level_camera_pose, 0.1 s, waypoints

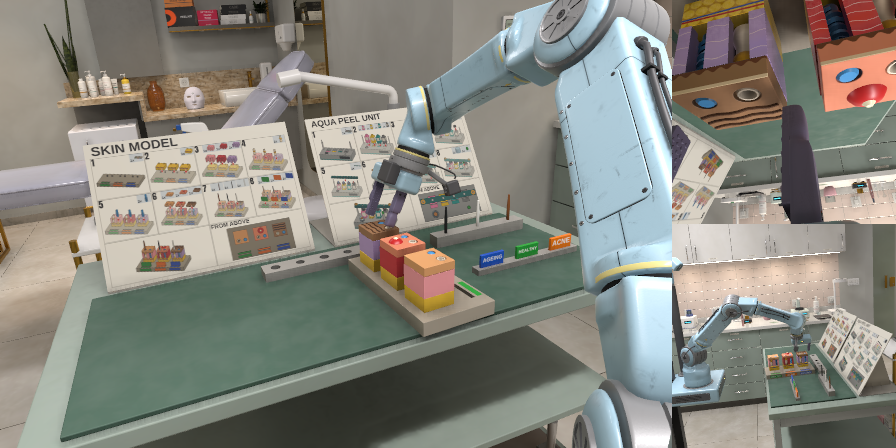R 74 281 777, -38 91 -16, 39 0 -92, 62. Camera 409, -2 34 94, 100 7 0
R519570444462591484539500408062

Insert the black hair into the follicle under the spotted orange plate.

R535568460477597496516500401062
